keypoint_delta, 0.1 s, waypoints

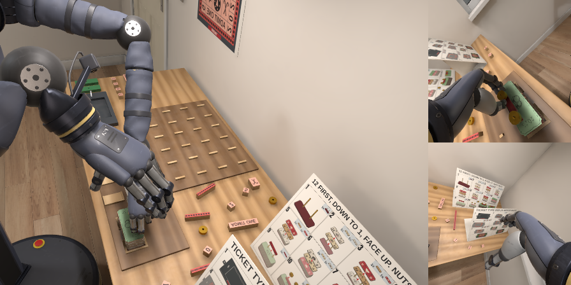R -93 416 364, 0 100 0, 98 0 -18, 96, tips 15 -12 123, 21 106 124, 4 106 125, -13 107 122, -28 104 102. L -140 807 587, 0 100 0, -24 0 97, 17, tips 14 -30 124, 24 -62 125, 6 -61 124, -10 -43 57, -22 -41 52. Base. Camera 882, 6 64 77, 100 -10 0

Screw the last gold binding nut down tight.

R499500499t500500500 L500499499515500482481500512t502493499i499505498m500502499r499499499l501501501 B500500500
